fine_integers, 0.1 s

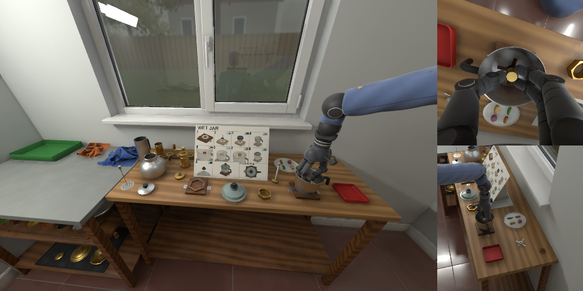R 599 -547 93, -1 0 -100, 5 100 0, 15, tips 0 -19 176, 15 18 177, -15 19 177. Base. Camera 143 -23 577, 86 -15 -49, -17 -98 0
59904,-54698,9325,-753,-31320,-36,1463,0,-1865,17587,1517,1816,17735,-1517,1880,17743,0,0,0

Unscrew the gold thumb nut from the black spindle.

60129,-54618,9259,5773,-30782,-24,4,0,-526,17026,1517,865,17401,-1517,956,17378,4,1,5
